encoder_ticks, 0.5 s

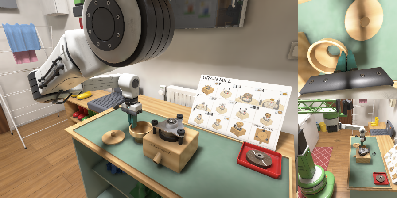R joints -97 67 100 92 -66 -80 2, 669 320 76, 0 0 -100, 1 100 0, 7. Torso joints 428. Camera 149 -194 516, 73 57 -38, 61 -79 -3
941,2805,3186,3089,1295,1137,2074,7,428

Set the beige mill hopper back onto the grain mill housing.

938,2841,3172,3123,1263,1115,2056,0,427
